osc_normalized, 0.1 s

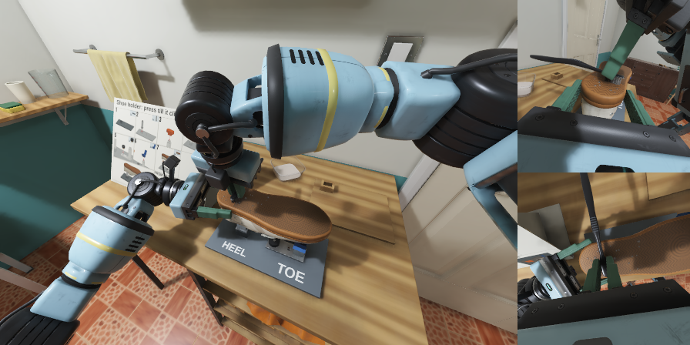R 507 17 178, 25 -9 -96, -46 -89 -3, 12. L 516 33 140, -22 -97 -1, -97 22 -2, 76. Base. Camera 217 -7 467, 77 -7 -64, -8 -100 0

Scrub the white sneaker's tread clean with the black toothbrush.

[-0.032, 0.013, 0.000, 0.000, 0.000, 0.000, 1.00, 0.000, 0.000, 0.000, 0.000, 0.000, 0.000, -0.20, 0.000, 0.000, 0.000]
